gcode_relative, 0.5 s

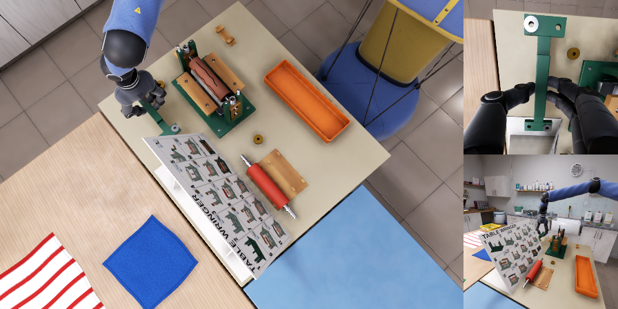R 922 -464 86, -1 0 -100, -98 19 1, 16, tips 0 -19 176, 15 19 178, -15 19 178. Base. Camera 1065 19 1107, -18 -18 -97, -63 77 -3

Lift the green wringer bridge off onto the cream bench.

G91 G1 X-0.4 Y1.0 Z-53.4 A0.0 B0.0 C0.0 S0.6
